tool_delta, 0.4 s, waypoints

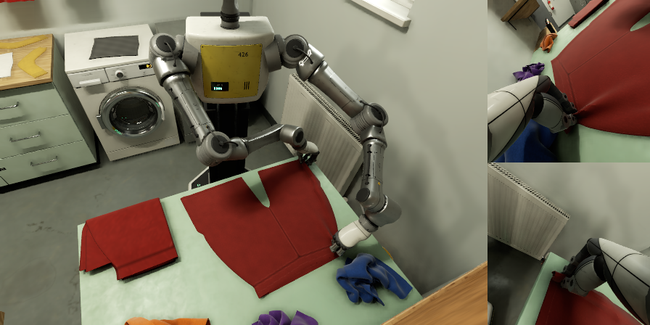R 330 929 838, 0 100 0, 96 0 26, 0, tips 16 38 135, 25 52 135, 6 53 135, -11 52 132. L 388 929 415, 0 100 0, 88 0 48, 1, tips 17 -39 135, 26 -55 136, 9 -57 136, -11 -52 132. Base. Camera 1748, 3 75 66, 100 -5 0

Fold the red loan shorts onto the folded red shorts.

R500497499500500501501t506545476i493477487m500487493r500500500 L500500501499500500499t507455475i492526486m497514493r500500500 B500500500
